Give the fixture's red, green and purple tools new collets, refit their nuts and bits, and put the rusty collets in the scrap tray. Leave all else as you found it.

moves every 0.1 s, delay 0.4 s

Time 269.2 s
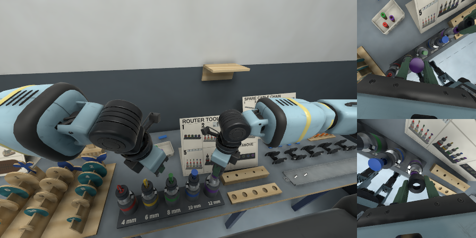C536 R537608315500600500557500582040e614538304 L484586306518595525582500443033e399529285 E490536

R500505500500493500500
R500510501500486500500
R500511501500484500500
R500511500500484500500
R500511500500484500500
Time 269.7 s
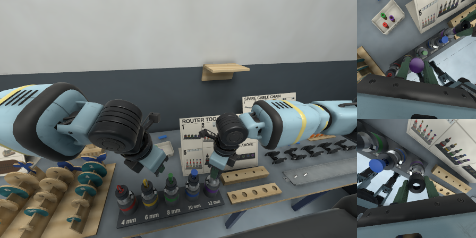C536 R536610315500600501555500583040e612539305 L484586306518595526582500443033e398529285 E490536

R500509500500490500500
R500505500500515500500e499500500
R500501500500541500500e499499500
R500501500500553500500
R500501500500555500500
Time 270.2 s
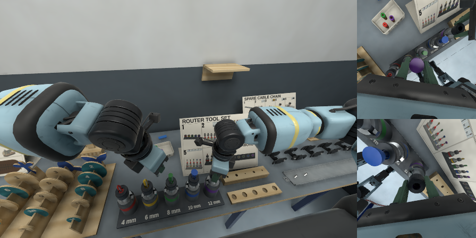C536 R536616315500600500529500596040e612542306 L484586306518595525582500443033e398529285 E490536

R500501500499555500500e499501500
R500501500499555500500
R500501500500554500500
R500501500500554501500e500502500
R499501500499555501500
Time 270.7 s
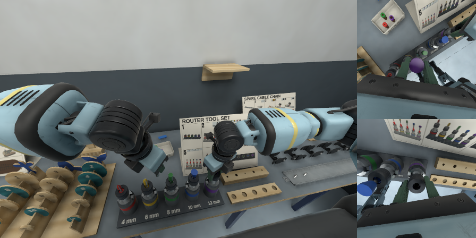C536 R536617315500600501589500545040e612543306 L484586306518595525582500443033e398529285 E490536

R499501500499555501500
R499501500500554501500e501502500
R499501500500554501500
R499501500500555501500
R499501500500555501500e501501499
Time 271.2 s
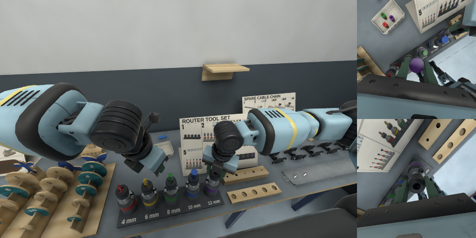C536 R536617315500600501584500445040e612544306 L484586306518595525582500443033e398529285 E490536

R499501500500554501500
R499501501500554501500
R499501501500555501500e502502499
R499501501501555501500
R499501501501554501500
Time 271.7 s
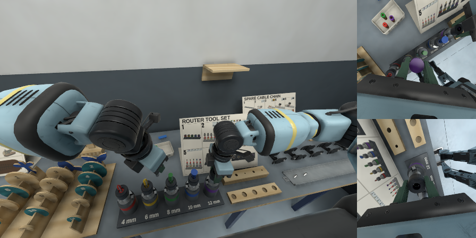C536 R536617315501600500495500400040e612545306 L484586306518595526582500443033e398529285 E490536

R499501501501554501500e502502499
R499501501501555501500
R500501501501555501500
R500501501501554501500e501502500
R500501501501554501500
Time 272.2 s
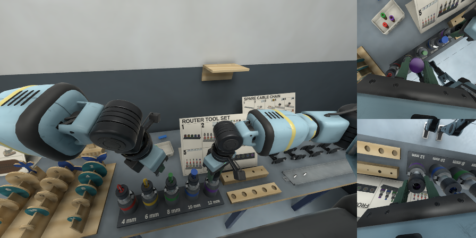C536 R536618315500600500411500454040e612547306 L484586306518595526582500443033e398529285 E490536

R500501501501555501500
R500501501501555500500e501502499
R500501501501555500500
R500501501501551500500
R501501501500531500500
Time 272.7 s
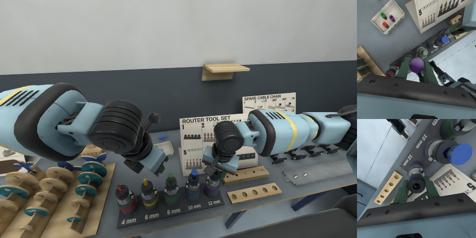C536 R536617315500600500416500554039e612547306 L484586306518595525582500443033e398529285 E490536

R501501501501510500500e500498500
R501501501501502500500
hold
R501501501501499500514
hold
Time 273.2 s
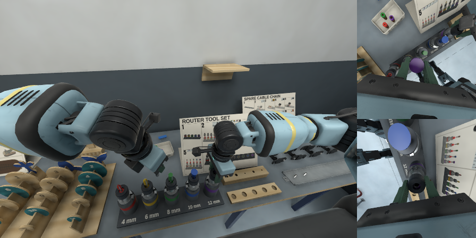C536 R536618315500600500480500598040e613549306 L484586306518595525582500443033e398529285 E490536

R500501500
R500500499500500500500
R500500500500496500500
R500500500500477500500
R500500500500456500500
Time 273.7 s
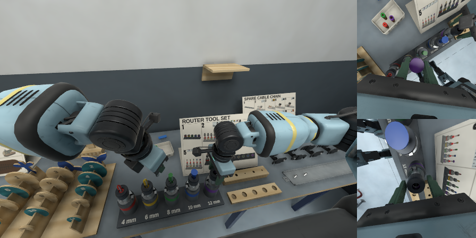C536 R536618315500600500480499598054e613548306 L484586306518595525582500443033e398529285 E490536

R500500500500447500500e499496501
R500500500500446500500
R499500500500446500500
R500499500501446500500e499497500
R500500500501445500500
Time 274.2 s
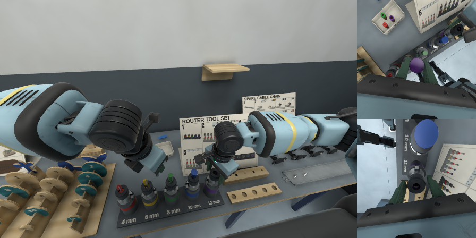C536 R536618315500600500439500580054e613549306 L484586306518595526582500443033e398529285 E490535

R500500500500445499500
R500500500500446499500e498497500
R500500500500446500500
R500500500500446500500
R500502499500446500500e499497501
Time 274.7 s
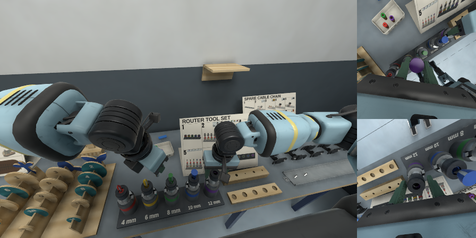C536 R536618315499600501401499487054e613547306 L484586306518595526582500443033e398529285 E490536

R499500500500445500500
R499499500500445500500
R500499500501446500500
R501500500501446500500e499496500
R500500500500446500500
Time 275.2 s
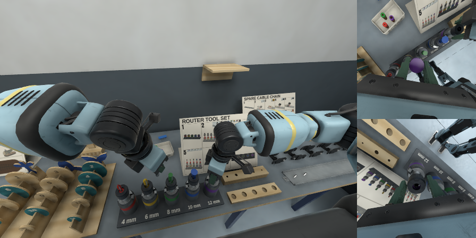C536 R536618315499600500461500408054e612546306 L484586306518595525582500443033e398529285 E490536

R500500500500446499500
R500500500501445500500e499498500
R500500500501445500500
R500500500500446500500
R499500500500446500500e498497501
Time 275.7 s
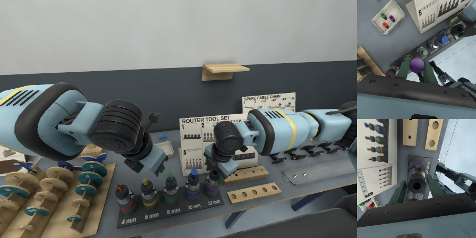C536 R536618315499600500560500420054e612545306 L484586306518595525582500443033e398529285 E490536

R500500501500446500500
R500500500500446500500
R500500499501446500500e499498500
R500500500501445500500
R500500500500445500500
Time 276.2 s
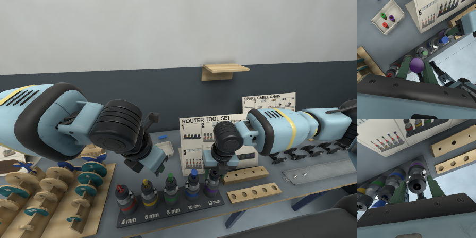C536 R536618315500600500599500511054e611544306 L484586306518595525582500443033e398529285 E490536

R500500500500450500500e499497500
R500500500500469500500
hold
hold
R500500500500500500460
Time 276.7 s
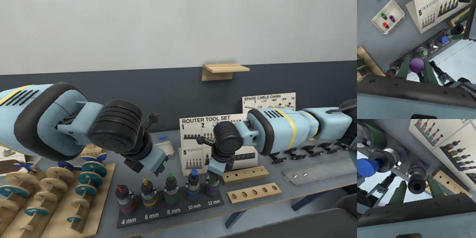C536 R536618315500600500541500591054e611543306 L484586306518595526582500443033e398529285 E490536

R500500500500500500460
R500500500500500500460
R500500500500500500490
R500500500500504500490
R500500500500523500490
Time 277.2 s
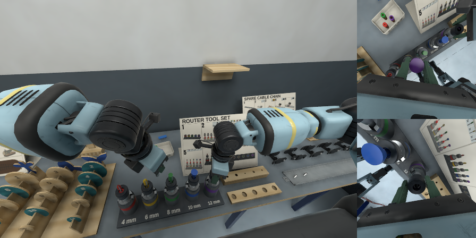C536 R536618315500600500523500597041e611542306 L484586306518595525582500443033e398529285 E490536

R500500500500544500500
R500500500500553500500
R500500500500554500500e500500500
R500500500500554500500
R499500499500554500500
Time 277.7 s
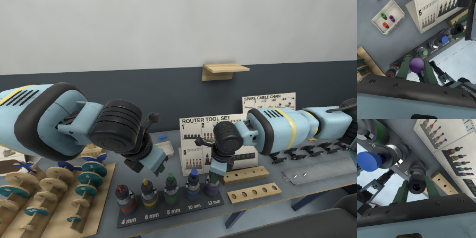C536 R536618315500600500546500589041e611543306 L484586306518595525582500443033e398529285 E490536

R499500499500555501500e500501500
R499500499499555501500
R499500499499554501500
R498500499500554501500e500501500
R498500499500554501500
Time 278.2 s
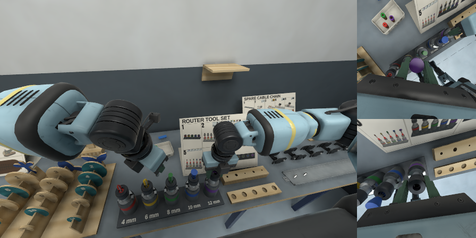C536 R536618315500600501600500505041e611544306 L484586306518595525582500443033e398529285 E490535

R498500500500555501500
R497500500500555501500e500502500
R497500500500554501500
R497500500500554502500
R498500501500555502500e502502499
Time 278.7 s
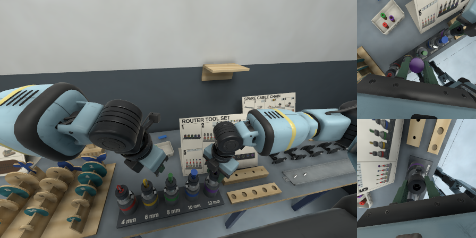C536 R536618315501600501554500416041e611544306 L484586306518595525582500443033e398529285 E490536

R498500501500554501500
R498500501500554500500
R498500501501555501500e500501500
R498501501501555501500
R499500502500554501500
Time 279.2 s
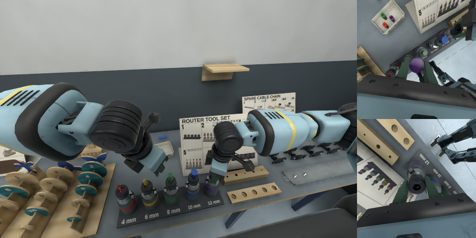C536 R536618315500600500455500411041e612546306 L484586306518595525582500443033e398529285 E490536

R499500502500554501500e501502499
R499500501500555501500
R499500501500555501500
R499500501500554501500e500502500
R499500501500554501500
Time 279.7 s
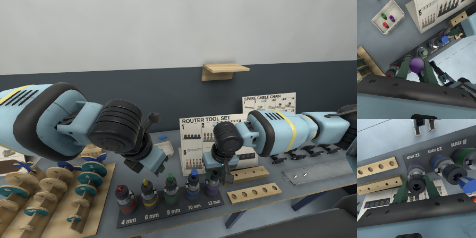C536 R536618315500600500400500494041e612547306 L484586306518595526582500443033e398529285 E490536

R499500501500554501500
R499500501500551501500e501501499
R500500501501532501500
hold
hold
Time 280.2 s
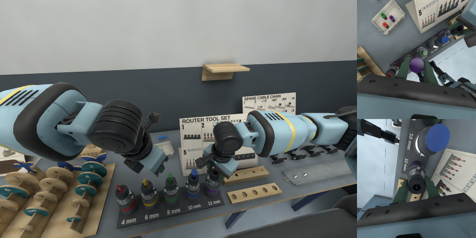C536 R536618315500600500445500583041e612548306 L484586306518595525582500443033e398529285 E490536

R500500501500500500500
hold
hold
R500500500501500501514
R500500500501500501513
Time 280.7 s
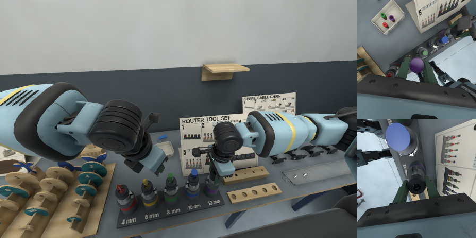C536 R536618315500600500480500598041e612549306 L484586306518595526582500443033e398529285 E490536

R500500500500500500500
hold
R500500500500496500500
R500500500500476500500
R500500500500456500500
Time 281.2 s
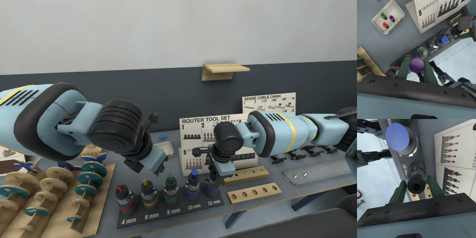C536 R536618315499600501481499598054e612549306 L484586306518595526582500443033e398529285 E490536

R500500500500448500500e499496500
R500500500500446500500
R500500500500445500500
R500501499500445500500e499498501
R500500500501446500500
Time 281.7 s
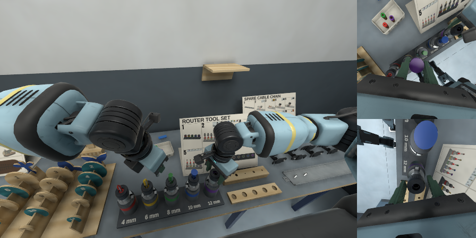C536 R536618315500600500440500580054e612549306 L484586306518595525582500443033e398529285 E490536

R500500500501446500500
R500499500500446499500e499496500
R500500500500446499500
R500500500500445500500
R500501500500445500500e499497501
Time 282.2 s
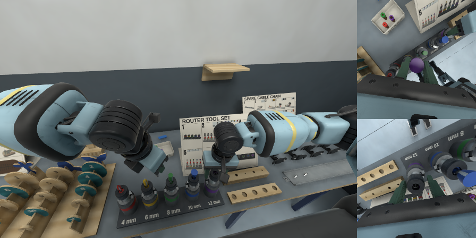C536 R536618315499600501401499488054e612547306 L484586306518595525582500443033e398529285 E490536

R500499501501446500500
R500500500500446500500
R500500500500446500500e499497500
R500500500501446500500
R500500500501445500500
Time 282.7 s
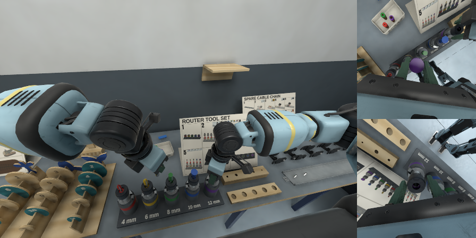C536 R536618315500600500461500408054e612546306 L484586306518595525582500443033e398529285 E490536

R500500499500445499500e499498501
R500500500500446499500
R500500500500446500500
R500500500500446500500e500497500
R500500500501446500500
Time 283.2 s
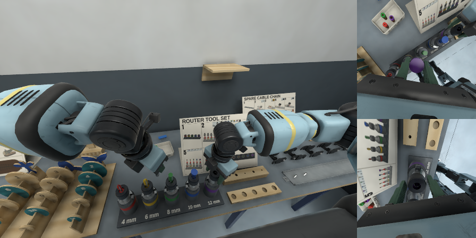C536 R536618315499600500560501420054e612545306 L484586306518595525582500443033e398529285 E490536

R500500500501445500500
R500500500500445500500e500497500
R500500500500446500500
R500499500500446500500
R500500500500446500500e499497500
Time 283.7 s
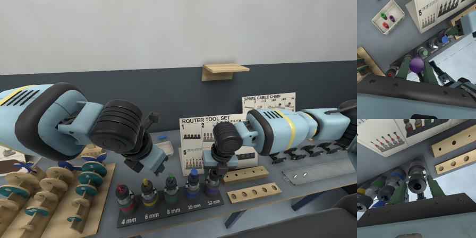C536 R536618315500600501599500511054e611544307 L484586306518595526582500443033e398529285 E490536

R500500500500450500500
R500500500500469500500
R500500500500489500500
hold
R500500500500500500460
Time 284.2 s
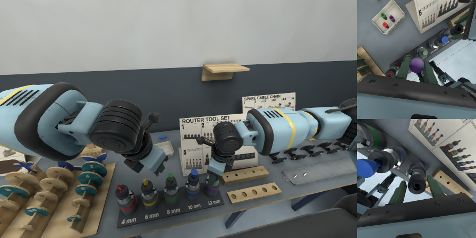C536 R536618315500600500541500591054e611543306 L484586306518595526582500443033e398529285 E490536

R500500500500500500460
R500500500500501500460
R500500500500501500490
R500500500500504500490
R500500500500523500490
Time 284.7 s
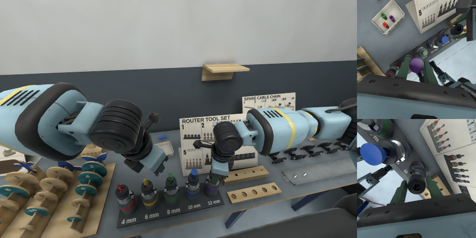C536 R536618315500600500523500597042e611543306 L484586306518595525582500443033e398529285 E490536

R500500500500544500500e500500500
R500500500500553500500
R500500499500554500500
R500500499500554500500e500501500
R499500499499554500500
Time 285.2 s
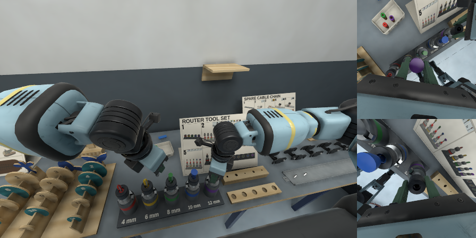C536 R536618315500600500547500588041e611543306 L484586306518595525582500443033e398529285 E490536

R499500499499554501500
R499500499500554501500e501501500
R498500499500555501500
R498500499500555501500
R498500499500554501500e500501500
